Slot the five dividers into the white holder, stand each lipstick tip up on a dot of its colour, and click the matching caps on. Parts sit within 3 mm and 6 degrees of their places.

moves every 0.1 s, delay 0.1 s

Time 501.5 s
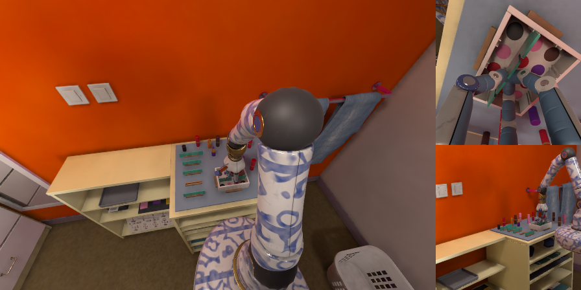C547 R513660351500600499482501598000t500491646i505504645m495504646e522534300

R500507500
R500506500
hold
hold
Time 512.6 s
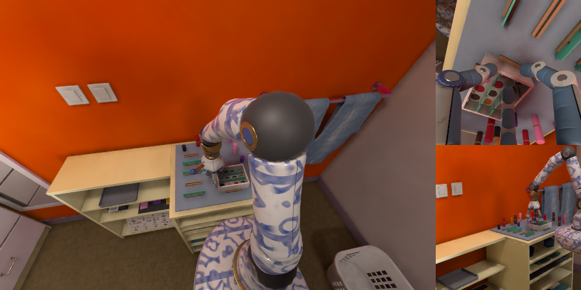C547 R488651346502600500483500599035t500474646i522513646m478513647e516532293

R460501477500499502500
R468503481
R479504487
R489502494
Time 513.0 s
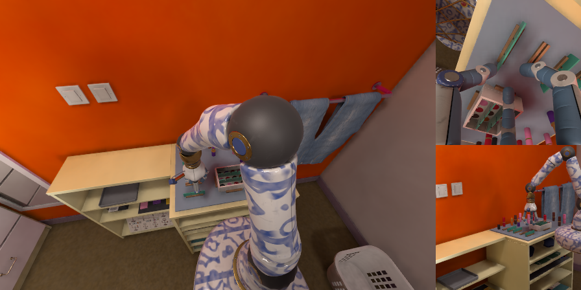C546 R472651336500600500482500598035t500474646i522513646m478513647e512533291

hold
hold
hold
hold
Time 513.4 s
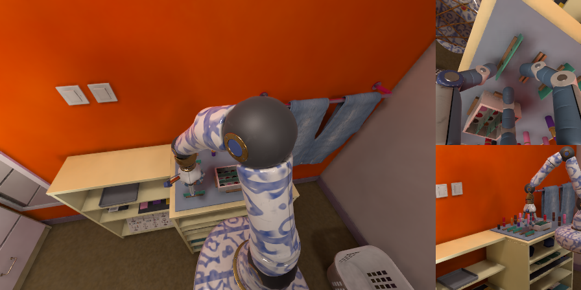C547 R469652334500600500482500598035t500474646i522513646m478513647e511533291

R500508500t500502500i498499500m502498500
R500517500t500504500i496497500m504497500
R500523500t500504500m504497500
R500523500t500504500i496497500m504497500
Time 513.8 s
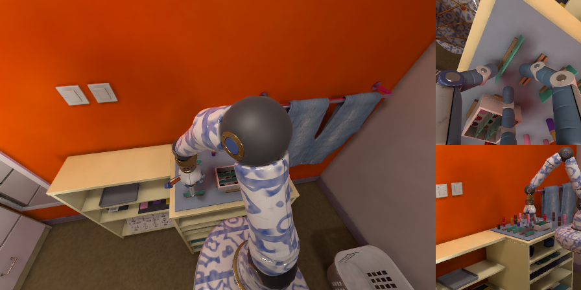C547 R469655334500600499482501598031t500476646i521512646m480512647e509534293

R500521500500500500500t500504500i496498500m505498500
R500517500t500504500i496498500m505498500
R500511500t500504500i496498500m505498500
R500506500t500504500i496498500m505497500
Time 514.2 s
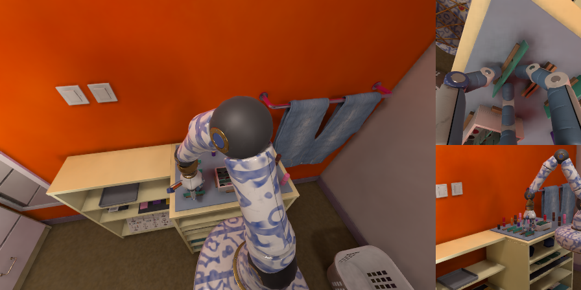C547 R470665334500600499482501598019t500482646i515509647m486509647e505537299

Rt500504500i496498500m505497500
Rt500504500i496497500m505497500
Rt500504500i496497500m505497500
R500500500t500504501i495497500m505497500
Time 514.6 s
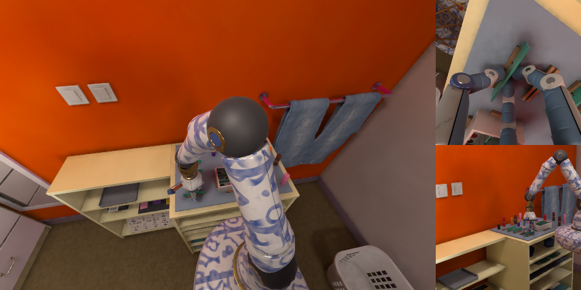C547 R470666334500600499482501598010t500486646i512507647m490506647e504538299

Rt500502500i495498500m505497499
R500499500i498499499m503498498
R502491501t500510494i487493491m514491490
R505483503500499500500t500520488i477486481m524485480
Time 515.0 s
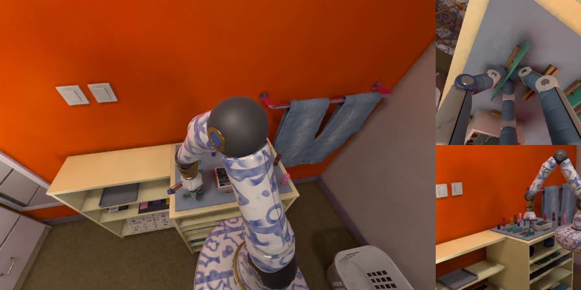C547 R470665334500600499482501598004t500488647i508505647m493504647e505537298

R509480504500494500500t500526483i471483474m531481472
R512483506500489500500
R513486507500484500500t500524484i472484475m529482473
R513489507499482500500
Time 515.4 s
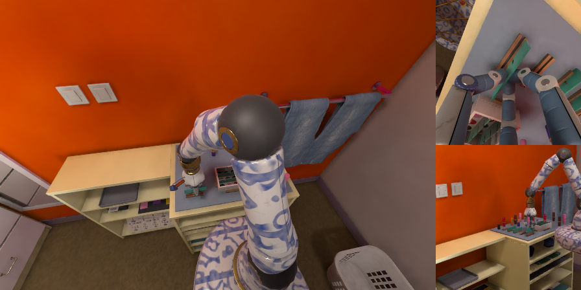C547 R473658336500600500471500596000t500491646i506504645m496504646e511534295

R513491507499481500500
R513492507500480499500
R513493507501480499500
R513494507500481500500
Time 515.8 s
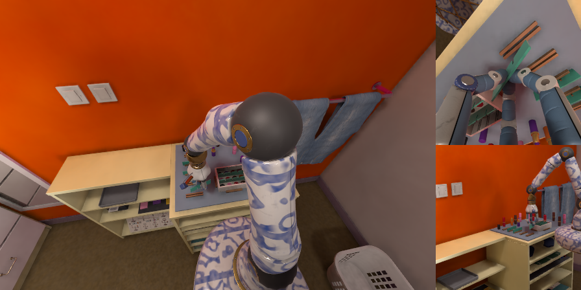C547 R478654339500600499448501586000t500491646i506504645m496504646e514533294

R514495507500481500500
R514495508500480500500
R514495507500480499500
R515496508500481499500
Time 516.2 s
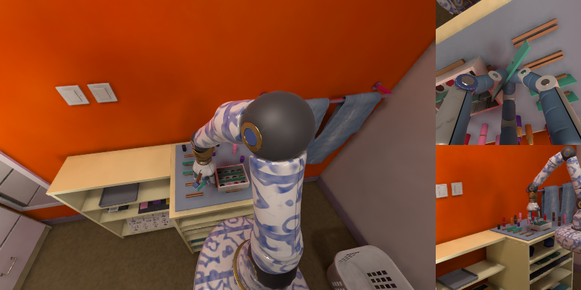C547 R484652342500600499426500568000t500491646i506504645m496504646e517532294

R515496508500481500500
R515497508500481500500
R514497507500480500500
R514498508500480499500
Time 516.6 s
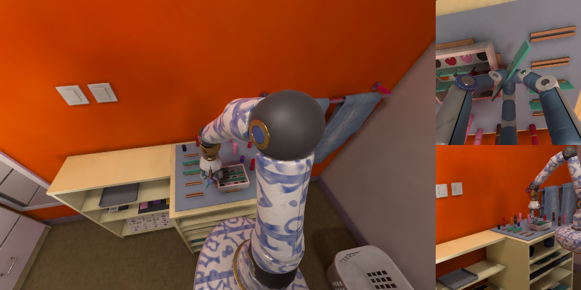C547 R490650346500600499410500545000t500491646i506504645m496504646e520532294

R515499508500480499500
R515499508500481500500
R515500507500481500500
R515501507500481500500
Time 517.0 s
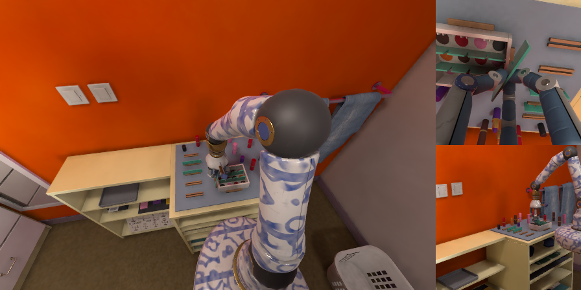C547 R496650349500600499401500517000t500491646i506504645m496504646e523532295

R514502507500481500500
R513503507500482500500
R510505506500487499500
R507507504500492499500
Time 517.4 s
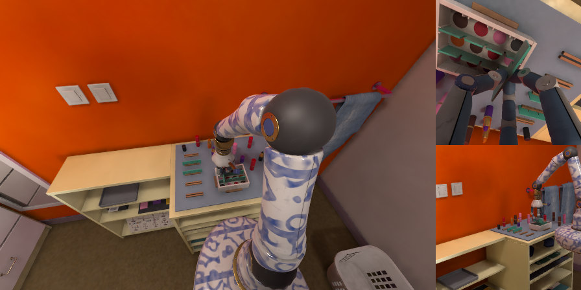C547 R501651352499600499401499490000t500491646i506504645m496504646e525533297

R504505502500496500500
hold
hold
hold
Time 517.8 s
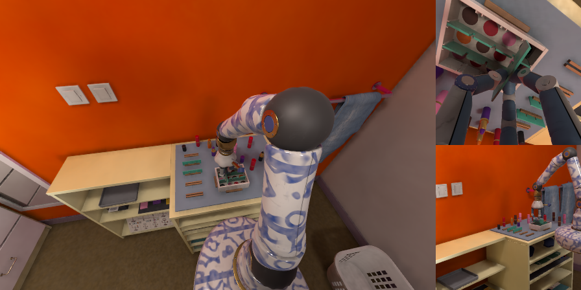C547 R503653353500600499402499482000t500491646i506504645m496504646e526533299

hold
R500501500501500500500
R499502501
R499502501501500500500
R499502502501500500500
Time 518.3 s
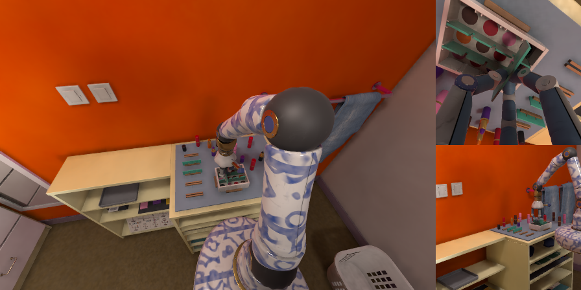C547 R503653353500600500402500482000t500491646i506504645m496504646e526533299

R500503501
R500504500
R500505500
R500505500
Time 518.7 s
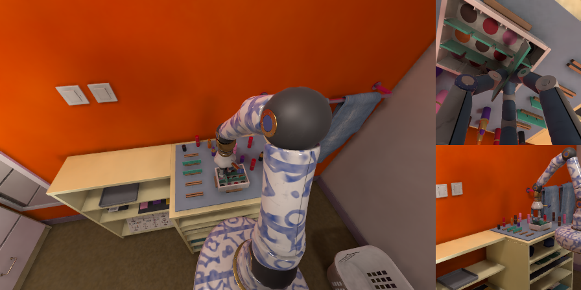C547 R503655354500600501402500482000t500491646i506504645m496504646e525534300

R500505500
R500505500
R500505500t500523485
R501505500
